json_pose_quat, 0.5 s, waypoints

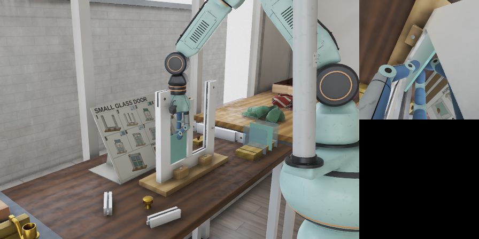R 350 277 162, -1 -1 -100, 97 26 -1, 7, tips 0 -7 146, 11 9 147, -11 9 148. Base. Camera -501 882 525, 78 -56 -28, -58 -81 1
{"arm": {"position": [0.350, 0.277, 0.162], "rotation": [0.000, -0.610, -0.793, 0.004], "gripper": 0.007, "thumb": [0.000, -0.007, 0.146], "index": [0.011, 0.009, 0.147], "middle": [-0.011, 0.009, 0.148]}, "base": [0.000, 0.000, 0.000]}

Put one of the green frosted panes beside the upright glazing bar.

{"arm": {"position": [0.350, 0.277, 0.161], "rotation": [0.001, -0.610, -0.793, 0.004], "gripper": 0.016, "thumb": [0.000, -0.012, 0.146], "index": [0.016, 0.012, 0.147], "middle": [-0.016, 0.011, 0.147]}}
